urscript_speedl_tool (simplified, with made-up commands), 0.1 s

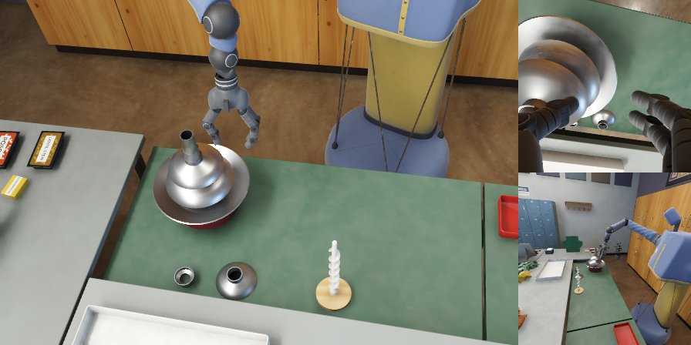R -197 1286 1048, -2 96 -26, 100 0 -8, 70, tips 0 -47 177, 15 45 178, -15 45 178. Base. Camera 1560, -8 81 58, 100 10 0

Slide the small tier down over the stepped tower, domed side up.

speedl(in_tool([-0.157, 0.093, 0.133, 0.00, 0.00, 0.00]), a=5)
rq_move(137)
set_thumb([0.000, 0.000, 0.000])
set_index([0.000, 0.000, 0.000])
set_middle([0.000, 0.000, 0.000])
set_base([0.000, 0.000, 0.00])
